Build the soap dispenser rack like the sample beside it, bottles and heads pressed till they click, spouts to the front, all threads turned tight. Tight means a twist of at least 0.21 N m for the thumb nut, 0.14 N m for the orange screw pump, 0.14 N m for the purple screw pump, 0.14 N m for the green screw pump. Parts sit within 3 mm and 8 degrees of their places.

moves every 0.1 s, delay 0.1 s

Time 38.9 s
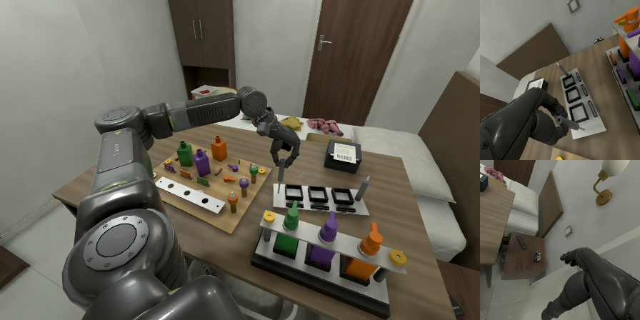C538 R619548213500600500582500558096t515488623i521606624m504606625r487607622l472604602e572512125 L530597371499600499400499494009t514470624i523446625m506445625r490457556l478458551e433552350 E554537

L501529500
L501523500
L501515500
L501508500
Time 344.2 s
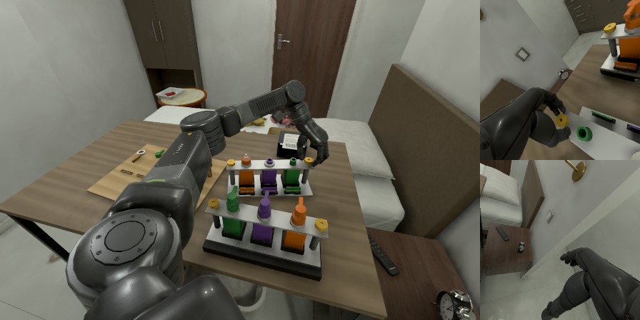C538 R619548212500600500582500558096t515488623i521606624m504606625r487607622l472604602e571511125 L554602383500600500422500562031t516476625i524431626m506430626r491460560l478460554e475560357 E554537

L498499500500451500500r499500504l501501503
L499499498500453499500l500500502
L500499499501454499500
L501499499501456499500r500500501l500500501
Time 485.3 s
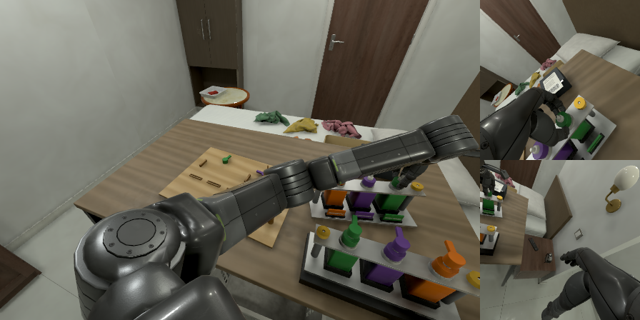C538 R619548212500600500582500558096t515488623i521606624m504606625r487607622l472604602e571511126 L610600353500600499464500407027t514474625i524432626m507433626r491460565l479461560e525577329 E554537

L498500501500547501500t501490498i499502499m500504498r500499498l500500498e470509525
L497500501499556500500r500500497l501500497
L497499501499557500500t499491498m500504499
L498500501500557500500t498493498r500500498l501500498
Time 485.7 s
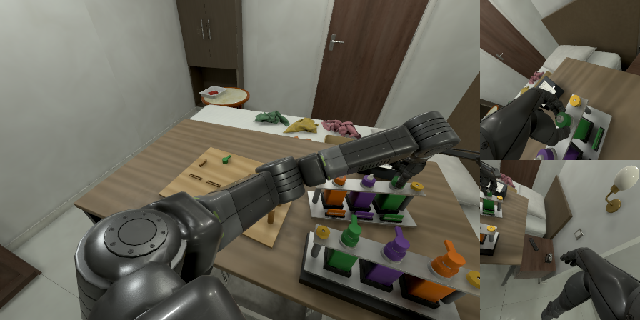C538 R619548213500600500582500558096t515488623i521606624m504606625r487607622l472604602e571511126 L610600352499600500427500432026t516473625i524433625m506432625r491460564l479461558e518579336 E554537

L499500501500556499500t499497500i500502500m500502500r500499500l500499500
L499499501499554499500t500501500i500501500m500501500r500500501l499500501e504483503
L499499500499542499500t500501500i500499500m500499500
L499499500499522499500t500502500i500498500m500498500r500500501
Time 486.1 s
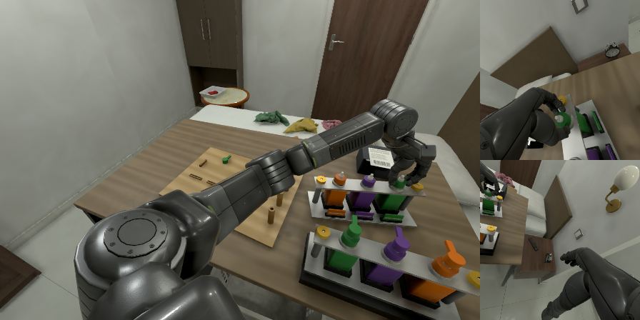C538 R619548212500600500582500558096t515488623i521606624m504606625r487607622l472604602e571511126 L610600353499600501400499504027t516474625i524432625m506432626r491460563l479460557e514576339 E554537

Lt500502500i500497500m500497500
Lt500502500i500498500
L499498500500500500500t500502500i500500499m500500499
Lt499501500i500501500r500500501l501500501
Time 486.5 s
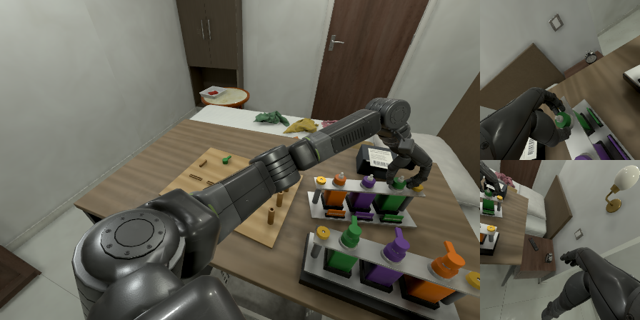C538 R619548213499600500582500558096t515488623i521606624m504606625r487607622l472604602e571511126 L610600352500600500403500523032t516476625i524429625m506429626r491460564l478461558e516574339 E554537

Li499500500
Li500499500r499500502l501500501e496493506
Ll500500501e493488509
Le492484510
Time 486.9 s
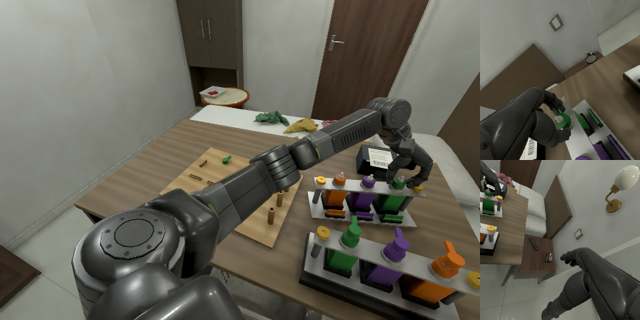C538 R619548213499600500582500558096t515488623i521606624m504606625r487607622l472604602e571511126 L610600352500600500403500523033t516477625i523430625m506430625r490460565l479461559e516572339 E554537

Lm500499501e494483509
Le494481509
Le495482507
Le496482506
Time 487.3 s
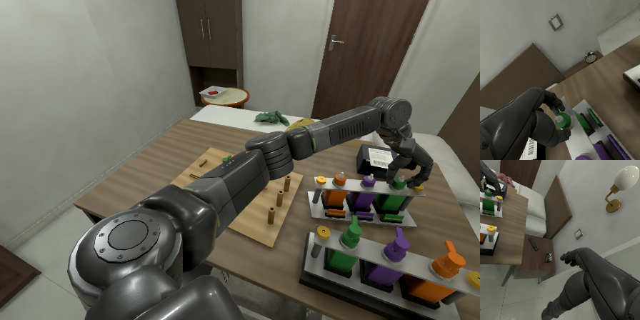C538 R619548212499600500582500558096t515488623i521606624m504606625r487607622l472604602e571511125 L610600352500600500403500523033t516477625i524429625m506429625r490460566l479461560e513565343 E554537

Le497483505
Le497483504
Le498483503
hold
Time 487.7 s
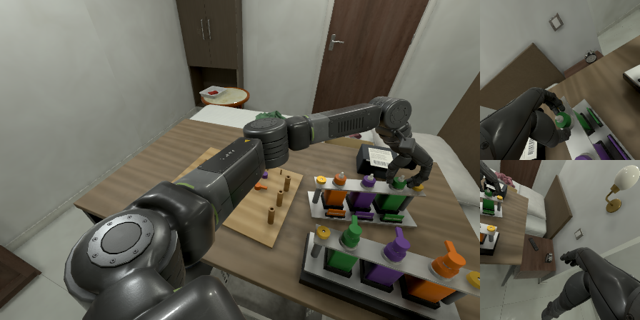C538 R619548212499600500582501558096t515488623i521606624m504606625r487607622l472604602e571511126 L610600352500600500403500523034t516477625i524429625m506429626r490460566l479461560e511558345 E554537

hold
hold
L499499501500497500500
L499499501500484500500
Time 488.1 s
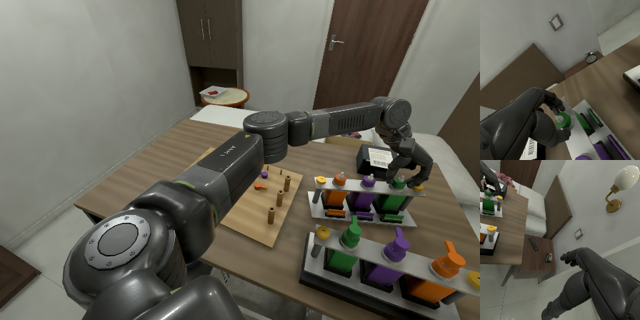C538 R619548212499600500582500558096t515488623i521606624m504606625r487607622l472604602e571511125 L610600352500600500403500523034t516477625i524429625m506429626r490460566l479461560e511556346 E554537

L498499500500468500500
L498499499500460500500
L498499499500457500500e498490501
L499498500500456500500e507500496
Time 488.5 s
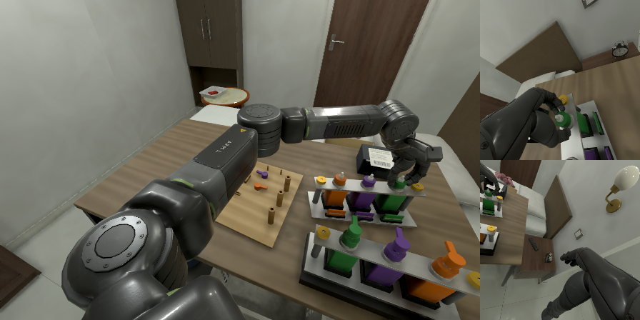C538 R619548212499600500582500558096t515488623i521606624m504606625r487607622l472604602e571511125 L610600352499600500402499479034t516477625i524429625m506429626r490460566l479461560e508552348 E554537

L500499500500453500500
L500499500500447500500t499497500m500502500
L500499500501444500500t499493500i500504501m500506500
L500499500501444500500
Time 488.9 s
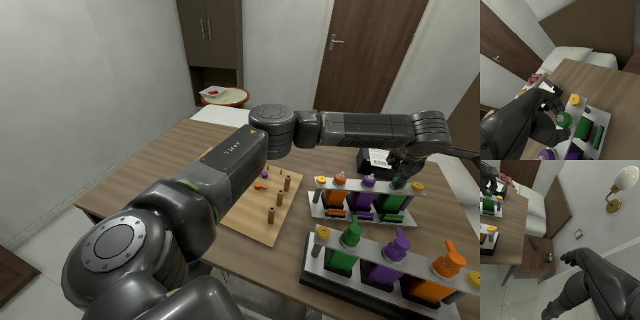C538 R619548212500600500582500558096t515488623i521606624m504606625r487607622l472604602e571511125 L610600352500600499438499421031t515476625i524429625m506430626r490460566l479461560e513551344 E554537

L499499500501474500500t500499499i500505500m500506499
L499499500500518500500t502499499i500507499m500501499e488498510
L498500501499547500500t502494499i499503499m500503499
L498499500499556500500t501488498i499503499m500504499r500500498l500500498
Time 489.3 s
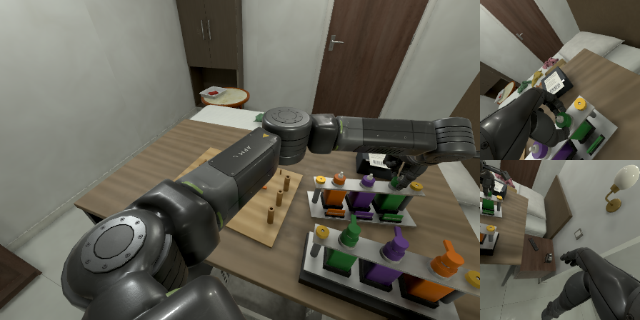C538 R619548213499600500582500558096t515488623i521606624m504606625r487607622l472604602e570511126 L610600353499600500450500414027t515476625i524434626m506434625r490460566l479461560e519552340 E554537

L498499499499553500500r500500497l501500497e472504518
L499499499500549500500t499490498i499505499
L499499500499546499500m500505498r500500497l501499497
L499499500499544499500t498491498r500500497
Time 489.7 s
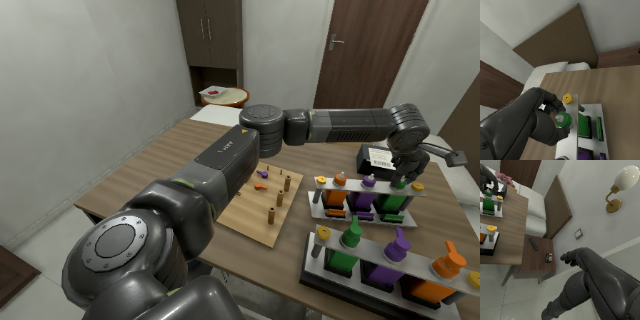C538 R619548212499600500582500558096t515488623i521606624m504606625r487607622l472604602e571511125 L610600352499600501405499469026t515473625i524432626m506433626r490460563l479461557e509553347 E554537

L499499500499543499500t499493498i500504499m500505498l500500498
L499499499500527500500t499496499i500502499m500502499
L499499500500496500500t500499500i499500500m500501500r500500501l500500501e498495501
L498498500501470500500t501500500i500499500m500499500r500500502
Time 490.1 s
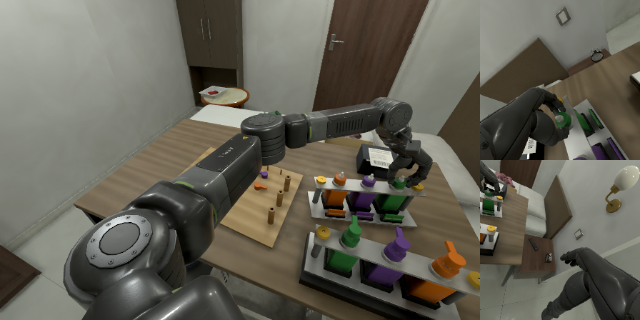C538 R619548212499600500582500558096t515488623i521606624m504606625r487607622l472604602e571511125 L610600352499600500401500513026t514474625i524433625m506433625r490460560l479460555e510557346 E554537

L498499500501459500500t501501500i500498500m500498500e493493504
L498499500500456500500t501502500i500497500m500498500e503508498
L499500500500453500500t500503500i500497500m500498500e512514492
L500499500500448499500t500503500i500497500m500497500
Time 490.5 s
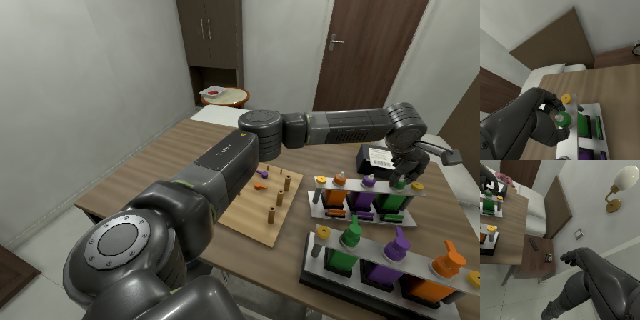C538 R619548212500600500582500558096t515488623i521606624m504606625r487607622l472604602e571511126 L610600352499600500409499458031t514476625i524429626m506430626r490460562l479460556e508556347 E554537

L500499500500445499500t501493500i500505500m500505500r500500504l500501504
L500498500501442500500
L499498500501456501500i500506499m500506499
L499499500500496500500t502496499i500502499m500502499
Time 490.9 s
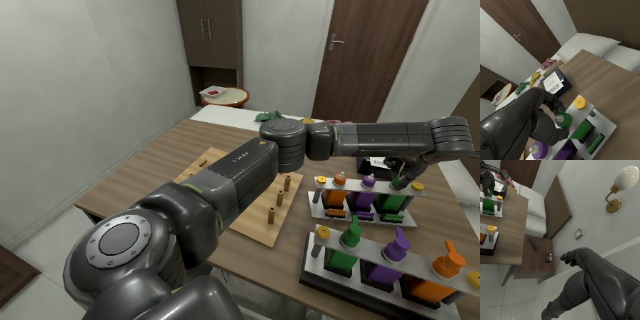C538 R619548212500600500582500558096t515488623i521606624m504606625r487607622l472604602e571511126 L610600352500600500464500407027t513474625i524432626m506433626r490460566l478461559e519557340 E554537

L499499501500534500500t502492498i499504499m500505498r500500499l501500499
L497500501500554500500t502489497i499504499m500506498r500500497l501500497e465504527
L498499500500556500500
L498499500499553500500t499490497r500500497l501500497e477500515
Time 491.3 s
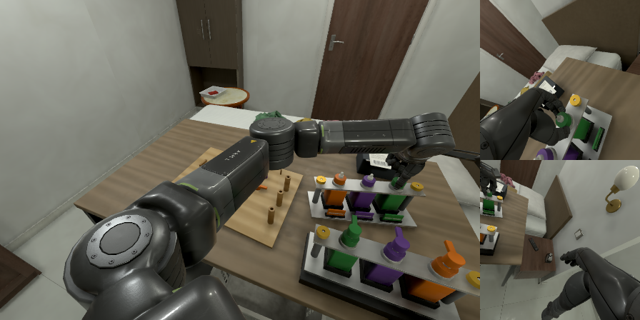C538 R619548213500600500582500558096t515488623i521606624m504606625r487607622l472604602e571511126 L610600353500600500427500432026t516473625i524432625m506433626r490460564l479461558e514558343 E554537

L499499500499550500500t498491498i500505499r500500497l501499497
L499499500500547500500
L499499500500545499500t498491498r500500497l500500498
L499499500499534499500t499494499i499503500m500504499r500500499l500500499
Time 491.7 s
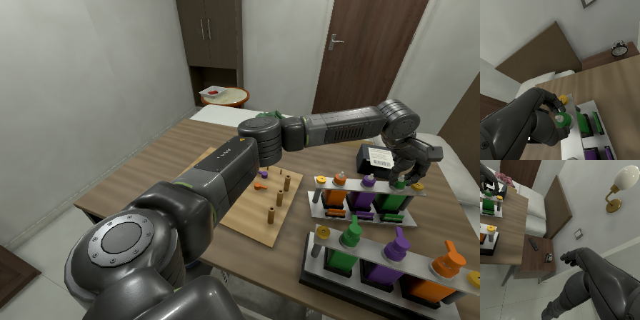C538 R619548212499600500582500558096t515488623i521606624m504606625r487607622l472604602e571511125 L610600352499600501400499495026t515473625i524433625m506433626r490460561l479460555e508559347 E554537

L499499500499503499500t500498500i499500500m500501500r500500501l500500501
L498499500500474500500t501500500i500499500m500499500
L498499500501457500500t501501500i500498500m500498500e494505503
L499499500501451500500t501502500i500498500m500498500e505517494
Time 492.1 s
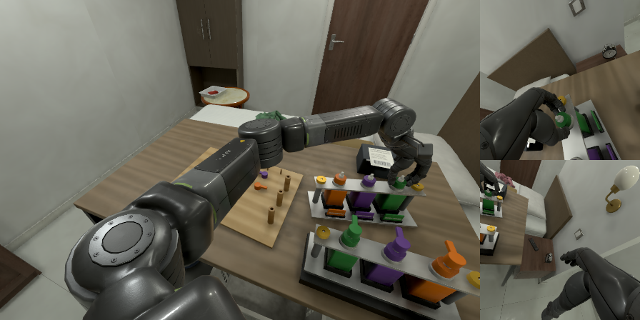C538 R619548212499600500582500558096t515488623i521606624m504606625r487607622l472604602e571511125 L610600352499600500401499490028t515475625i524431626m506431626r490460561l479460555e509560347 E554537

L499499500500448500500t500503500i500497500m500498500
L500499500500445500500i500497500m500498500
L500498500500443500500t500492499i500506500m500507499r500500505l500501504
L500499500501442500500t500492499i500506500m500507499
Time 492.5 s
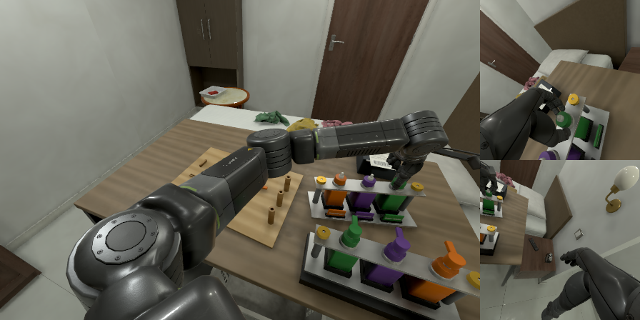C538 R619548213500600500582500558096t515488623i521606624m504606625r487607622l472604602e571511125 L610601353500600499433499425033t515477625i524428626m506429626r490460562l479460555e513565343 E554537

L499498500501462500500t500493499i500507499m500507499
L499499500501505500500t502495499i499502499m500502499e497499503
L498499500500540501500t503491498i499504499m500504498r500499498l500499499
L497499500499555500500t503490498r500500497l501500497
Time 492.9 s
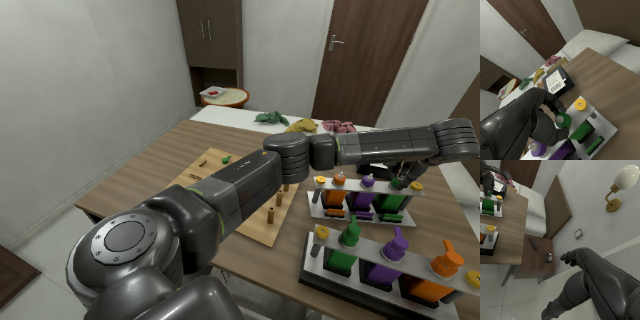C538 R619548213499600500582500558096t515488623i521606624m504606625r487607622l472604602e570511126 L610601353500600500455500411026t514475625i524433625m506434626r490460566l479461559e521564337 E554537

L498499500499556500500r500500497l501499497e470503520
L499499499500553500500t500491498i499505499r500500497
L500499499500550500500t499492498r500500497l500500498e489497507
L500499499499548499500m500505498r500500497l500500498
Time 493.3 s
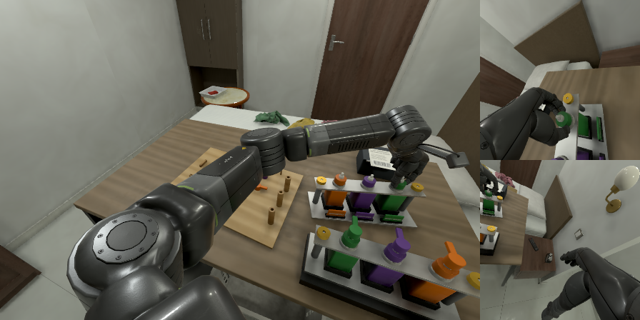C538 R619548212499600500582500558096t515488623i521606624m504606625r487607622l472604602e571511125 L610601352499600501406499467026t516473625i524432626m506433626r490460562l479460556e510565345 E554537

L499498500499546499500
L499499499500524499500t499496499i500502499m500502499r500500499
L499499499500490500500t498500500i500499500m500499500r500500502l500500501
L498500499500464500500t498500500i500498500m500498501e494513502
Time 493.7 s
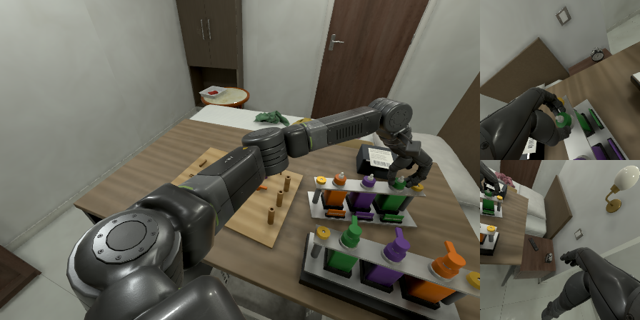C538 R619548212499600500582500558096t515488623i521606624m504606625r487607622l472604602e571511125 L610601352500600500401500511026t517474625i524433625m506434625r491460560l479460554e511565344 E554537

L498499500500451500500t499501500i500497501m500498501r500500501e502523494
L498499501500445500500t500502500i500497500m500498500
L500498501501443500500t500503500i500497500m500497499
L500498501501443500500t499494499i500507499m500502499r499500504l500501504
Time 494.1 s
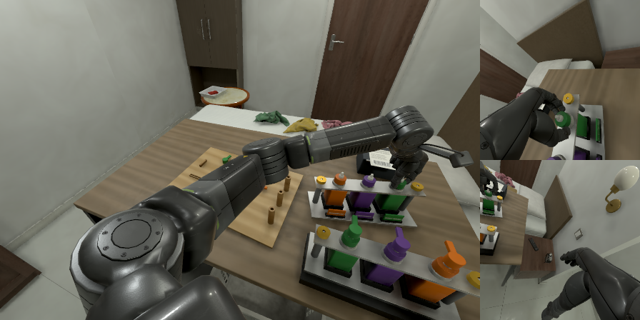C538 R619548212500600500582500558096t515488623i521606624m504606625r487607622l472604602e571511125 L610601352500600499417499445031t515476625i524429626m506430626r491460562l479460555e511570343 E554537

L500498500501442500500i500507500m500501500
L499498500501452500500t500494500i500506500m500501500
L498499500501491501500t502497499i499502499m500501499
L498499501501531501500t503493498i499504498m500504498r500499498l501499499
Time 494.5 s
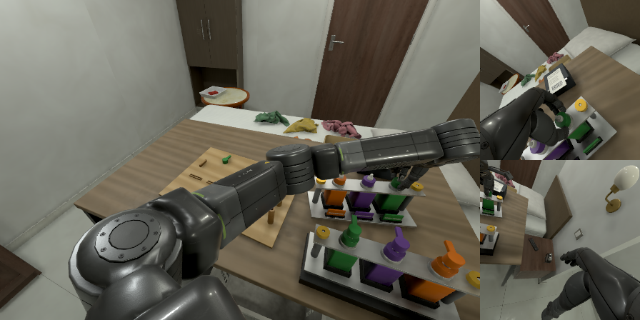C538 R619548213499600500582500558096t515488623i521606624m504606625r487607622l472604602e570511126 L610600352501600500471500404027t513473625i524433626m506430626r490460566l478461559e524569334 E554537

L497499502500553500500t502493498m500504499r500500497l501499497e465506527
L497499502500557500500
L497499501500557500500t496493498m500501500r500500497l501500498
L499500500500555500500t496495499i499503499e485496511
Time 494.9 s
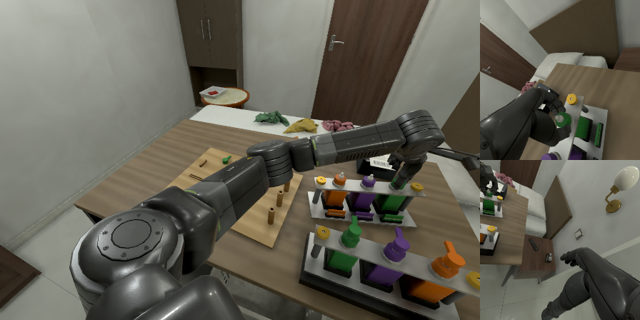C538 R619548213500600500582500558096t515488623i521606624m504606625r487607622l472604602e571511126 L610601353499600500416500446026t519473624i524432625m506432625r490460563l479460556e514571341 E554537

L499500500499553500500t499499500i500502500r500499500l500500501e495490506
L499499501499550499500t501501500i500501500m500500499r500500502
L499499501499537498500t501502500i500499500m500499500
L499499500500518498500t501502500i500499500m500498500
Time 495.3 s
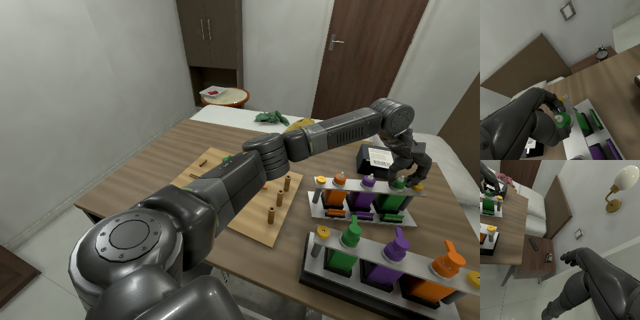C538 R619548212499600500582500558096t515488623i521606624m504606625r487607622l472604602e571511126 L610601352499600500401499514028t519474624i524432626m506431624r490460563l479461557e512568344 E554537

hold
Lt500501500i500499500m501500500
Lm500501500
L499499501500496501500t498501500i500499500m500501500r500500501l500500501
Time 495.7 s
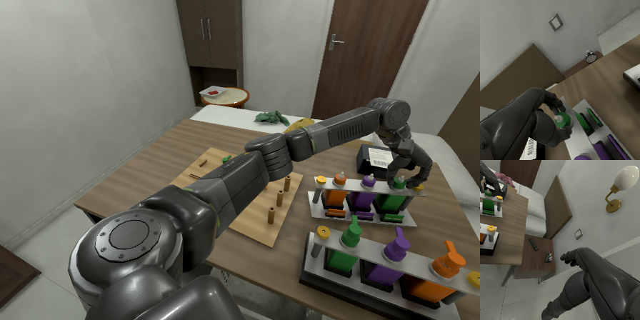C538 R619548212499600500582500558096t515488623i521606624m504606625r487607622l472604602e571511126 L610601352500600500403500523031t519476624i524431625m506430625r490460564l479461557e513568343 E554537

L499499500500480501500t497501500m500499500r500500502e494508502
L499499500500463500500t497501500i500499500l500500502e493520499
L498499500500451500500t498501500e498525494
L499498500500446500500m500500501r500500501
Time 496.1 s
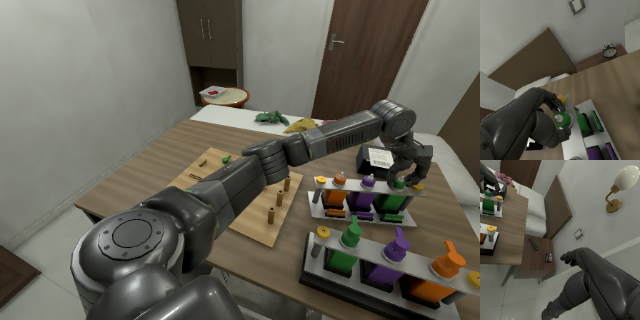C538 R619548212499600500582500558096t515488623i521606624m504606625r487607622l472604602e571511125 L610601353499600500401499488032t516477624i524430625m506429625r490460565l478461559e511571343 E554537

L500499499500444500500
L500498499501442499500t499499500i500501500
L500499500501442500500t499495500i500505500m500505500
L499499500501444500500i500505500m500506500
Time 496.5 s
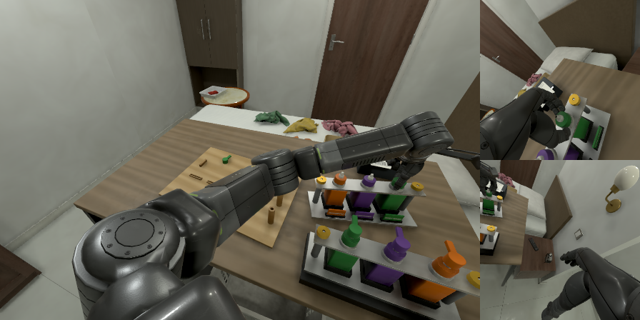C538 R619548212500600500582500558096t515488623i521606624m504606625r487607622l472604602e571511126 L610600353500600499439500421032t515476624i524430625m506430626r490460566l478461559e517575338 E554537

L499499499501476501500t500501500i500505500m500506500
L499499500500518501500t501498499i499501499m500501499
L498499501500547501500t502493499i499503499m500504498r500500498l501500499e469506525
L497499500500556500500m500502498r500500497l501500497
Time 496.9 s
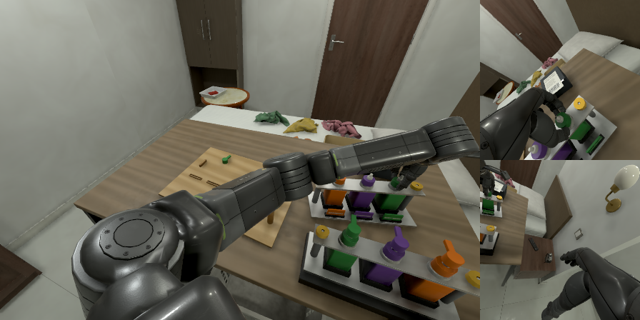C538 R619548213499600500582500558096t515488623i521606624m504606625r487607622l472604602e570511126 L610601353499600500450499414028t515476624i524433625m506433626r490460566l478461559e522574333 E554537

L498499499500557500500t499493499m500502499r500500497
L499499499499556500500t498493498i500505499m500502499r500500497l500500497
L500499499499553499500t497494498m500503499r500500497e493492508
L500499498499551499500i499507498r500500497l500499498
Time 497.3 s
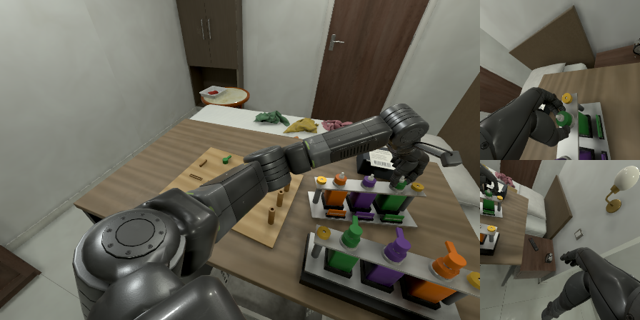C538 R619548212500600500582500558096t515488623i521606624m504606625r487607622l472604602e571511125 L610601353499600500403499474026t516473624i524431626m506433625r490460562l479461556e513575341 E554537

L499499499499543499500t498497499i499503499m500502499r500500499l500500499
L499499499500525499500t500499500i500499500m500501500r500500501l500500501
Lt500499500i500497501m500499500r500500502
L498499501t499500500i500496501m500498500
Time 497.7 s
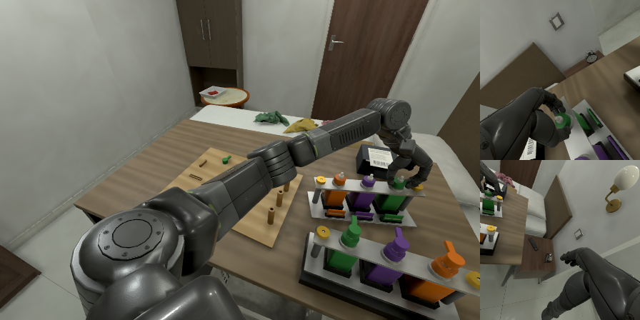C538 R619548213499600500582500558096t515488623i521606624m504606625r487607622l472604602e571511126 L610601352500600500403500523027t517475624i524433625m506433625r490460561l478460555e515571341 E554537

Lt499501500i500496500m500498500
Lt499502500i500497500m500498500
hold
Lr500500501l501500501
Lt499501500m500499500r500500502l500500502
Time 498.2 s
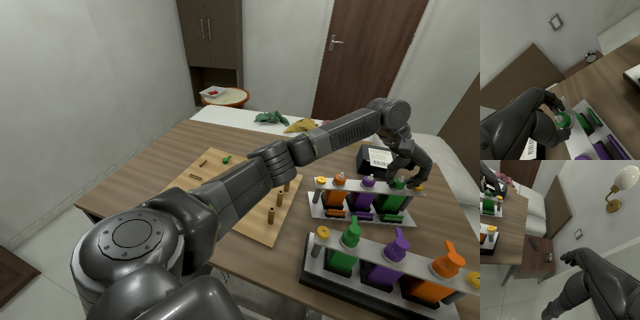C538 R619548213499600500582500558096t515488623i521606624m504606625r487607622l472604602e571511126 L610601352500600500403500523033t516477624i524428626m506430625r490460563l479460557e515571341 E554537

Li500501500r500500502l501501502
Lr500500502l500500502
Lr500500502
Ll500500501
hold
L499499501500494500500
L500499501500486500500
